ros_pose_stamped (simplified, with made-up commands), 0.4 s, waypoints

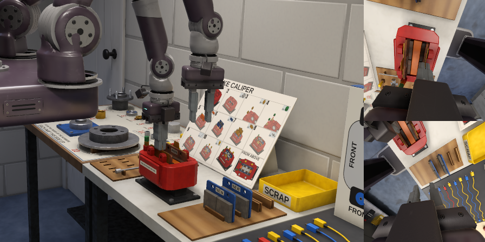R 394 -190 256, -1 0 -100, 94 -34 -1, 28. L 387 -13 134, 0 0 -100, -100 0 0, 1. Base. Camera -314 -1185 557, 53 81 -25, 84 -54 4
right_pose: {position: {x: 0.3935, y: -0.1898, z: 0.2557}, orientation: {x: -0.819, y: -0.573, z: 0.002, w: 0.003}}
right_gripper: {position: 0.0275}
left_pose: {position: {x: 0.3871, y: -0.0129, z: 0.1342}, orientation: {x: -0.708, y: 0.706, z: -0.001, w: 0.001}}
left_gripper: {position: 0.0008}
base: {forward: 0.0000, left: 0.0000, turn_left: 0.000}

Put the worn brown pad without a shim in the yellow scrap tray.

right_pose: {position: {x: 0.3927, y: -0.1846, z: 0.2534}, orientation: {x: -0.817, y: -0.577, z: 0.002, w: 0.003}}
left_pose: {position: {x: 0.3872, y: -0.0091, z: 0.2276}, orientation: {x: -0.708, y: 0.706, z: -0.001, w: 0.001}}
left_gripper: {position: 0.0003}
base: {forward: -0.0002, left: 0.0000, turn_left: 0.000}
